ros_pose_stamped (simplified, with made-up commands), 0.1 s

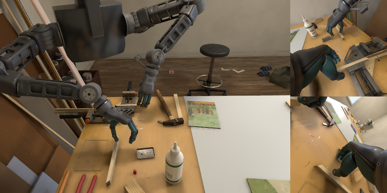R 561 -68 953, 31 -14 -94, 43 90 0, 41, tips 15 19 124, 21 75 125, 4 75 125, -12 76 122. L 373 93 968, -28 -24 -93, -88 45 15, 42, tips 15 -18 124, 21 -75 125, 4 -75 125, -12 -76 122. Camera 1089 -215 1520, -75 35 -56, 45 89 -4
right_pose: {position: {x: 0.5615, y: -0.0679, z: 0.9529}, orientation: {x: 0.220, y: 0.960, z: -0.036, w: 0.169}}
right_gripper: {position: 0.0414}
right_thumb: {thumb_x: 0.0152, thumb_y: 0.0189, thumb_z: 0.1241}
right_index: {index_x: 0.0210, index_y: 0.0752, index_z: 0.1255}
right_middle: {middle_x: 0.0041, middle_y: 0.0753, middle_z: 0.1252}
right_ring: {ring_x: -0.0124, ring_y: 0.0762, ring_z: 0.1218}
left_pose: {position: {x: 0.3733, y: 0.0929, z: 0.9682}, orientation: {x: 0.523, y: -0.832, z: 0.027, w: 0.185}}
left_gripper: {position: 0.0419}
left_thumb: {thumb_x: 0.0152, thumb_y: -0.0183, thumb_z: 0.1243}
left_index: {index_x: 0.0210, index_y: -0.0750, index_z: 0.1252}
left_middle: {middle_x: 0.0041, middle_y: -0.0754, middle_z: 0.1252}
left_ring: {ring_x: -0.0124, ring_y: -0.0761, ring_z: 0.1217}

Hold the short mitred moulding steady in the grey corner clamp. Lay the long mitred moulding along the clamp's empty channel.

right_pose: {position: {x: 0.5774, y: -0.0860, z: 0.9530}, orientation: {x: 0.220, y: 0.960, z: -0.036, w: 0.170}}
right_gripper: {position: 0.0419}
right_thumb: {thumb_x: 0.0153, thumb_y: 0.0186, thumb_z: 0.1242}
right_index: {index_x: 0.0210, index_y: 0.0754, index_z: 0.1255}
right_middle: {middle_x: 0.0041, middle_y: 0.0755, middle_z: 0.1252}
right_ring: {ring_x: -0.0124, ring_y: 0.0764, ring_z: 0.1218}
left_pose: {position: {x: 0.3734, y: 0.0927, z: 0.9683}, orientation: {x: 0.523, y: -0.832, z: 0.027, w: 0.185}}
left_gripper: {position: 0.0415}
left_thumb: {thumb_x: 0.0153, thumb_y: -0.0187, thumb_z: 0.1243}
left_index: {index_x: 0.0210, index_y: -0.0747, index_z: 0.1255}
left_middle: {middle_x: 0.0041, middle_y: -0.0752, middle_z: 0.1249}
left_ring: {ring_x: -0.0125, ring_y: -0.0759, ring_z: 0.1217}
